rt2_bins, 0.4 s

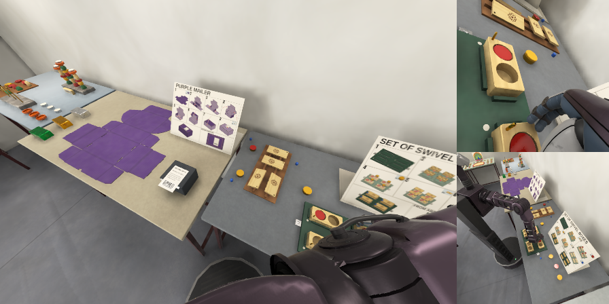R 85 -542 50, 0 -1 -100, 100 1 0, 50, tips 12 10 104, 20 73 105, 6 72 105, -8 34 55, -18 33 49. Base. Camera 122 -29 646, 62 -22 -75, -33 -94 0

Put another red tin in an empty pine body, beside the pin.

0 153 129 166 128 128 123 119 129 130 128 128 128 128 128 128 127 128 128 127 128 129 128 128 128 128
